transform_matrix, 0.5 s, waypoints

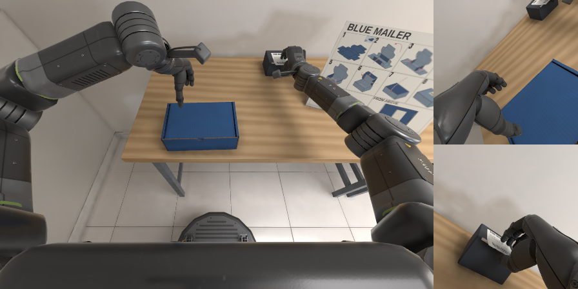R 801 -312 944, 72 0 -69, 69 -1 72, 21, tips 15 30 124, 21 66 125, 4 66 125, -13 65 121, -27 67 109. L 483 95 1032, 0 1 -100, -98 18 0, 83, tips 15 2 124, 21 -96 125, 4 -96 126, -13 -96 122, -28 -97 106. Base. Head 0 55. Camera 90 -1 1355, 53 0 -85, 0 -100 0
right matrix: 0.010 0.694 0.720 0.801 1.000 -0.009 -0.005 -0.312 0.003 0.720 -0.694 0.944; gripper: 0.021; thumb: 0.015 0.030 0.124; index: 0.021 0.066 0.125; middle: 0.004 0.066 0.125; ring: -0.013 0.065 0.121; little: -0.027 0.067 0.109
left matrix: -0.177 -0.984 0.000 0.483 -0.984 0.177 0.005 0.095 -0.005 0.001 -1.000 1.032; gripper: 0.083; thumb: 0.015 0.002 0.124; index: 0.021 -0.096 0.125; middle: 0.004 -0.096 0.126; ring: -0.013 -0.096 0.122; little: -0.028 -0.097 0.106
base: 0.000 0.000 0.000
head: -0.002 0.959

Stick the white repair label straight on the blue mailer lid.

right matrix: -0.001 0.698 0.716 0.796 1.000 0.001 0.001 -0.312 0.000 0.716 -0.698 0.947; gripper: 0.009; thumb: 0.015 0.035 0.124; index: 0.021 0.058 0.125; middle: 0.004 0.058 0.125; ring: -0.013 0.057 0.121; little: -0.027 0.060 0.109
left matrix: -0.178 -0.984 0.004 0.484 -0.984 0.178 -0.002 0.094 0.001 -0.005 -1.000 1.032; gripper: 0.084; thumb: 0.014 0.003 0.124; little: -0.028 -0.096 0.107
